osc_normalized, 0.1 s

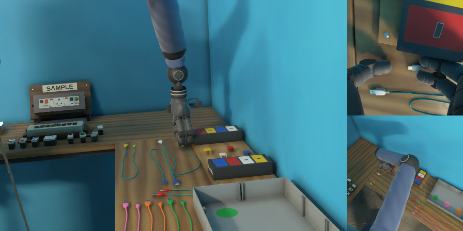R 770 161 8, 1 4 -100, -1 -100 -4, 44, tips 0 -35 159, 15 33 160, -15 32 159. Base. Camera 340 -1481 537, 23 94 -24, 97 -25 -6

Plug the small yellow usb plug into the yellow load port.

[-0.001, 0.000, -0.002, 0.000, 0.000, 0.000, 0.40, 0.000, 0.000, 0.000, 0.000, 0.000, 0.000, 0.000, 0.000, 0.000, 0.000, 0.000, 0.000]
